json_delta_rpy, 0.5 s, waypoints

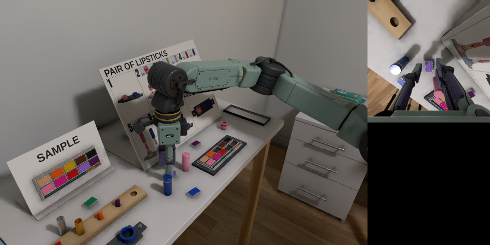R 671 320 41, 0 0 -100, 74 -68 0, 33. Base. Camera 273 775 529, 52 -68 -51, -78 -62 2

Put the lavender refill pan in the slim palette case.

{"arm": {"position": {"x": 0.0, "y": 0.1, "z": -15.1}, "rotation": {"roll": 0.0, "pitch": 0.0, "yaw": -0.1}, "grip": 0.22}, "base": {"forward": 0.1, "left": -0.4, "turn_left": 0.0}}
